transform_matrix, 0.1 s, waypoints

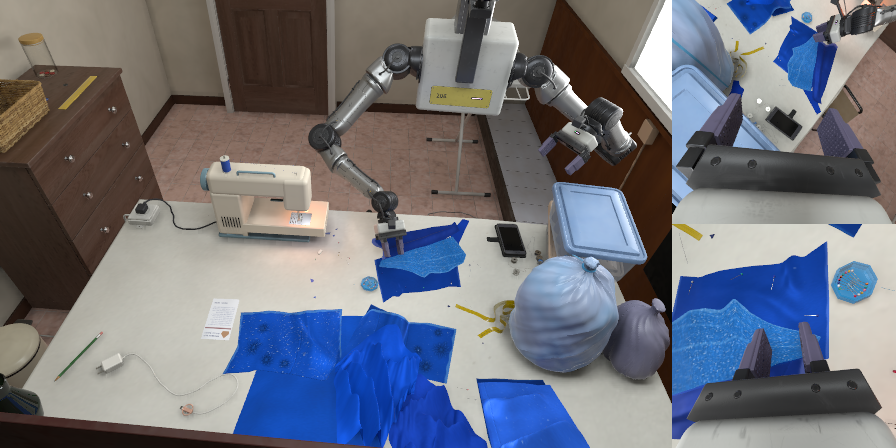R 557 -169 54, 65 28 -71, 40 -92 0, 36. L 423 272 391, 43 -59 -68, -81 -59 -1, 94. Base. Camera 1627 -173 1186, -71 -13 -69, -17 98 -1
right matrix: 0.647 0.398 0.650 0.557 0.280 -0.918 0.283 -0.169 0.709 -0.001 -0.705 0.054; gripper: 0.036
left matrix: 0.397 -0.809 0.434 0.423 -0.552 -0.588 -0.591 0.272 0.733 -0.005 -0.680 0.391; gripper: 0.094
base: 0.000 0.000 0.000

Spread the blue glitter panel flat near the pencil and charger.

right matrix: 0.647 0.397 0.651 0.564 0.280 -0.918 0.282 -0.166 0.709 0.000 -0.705 0.029
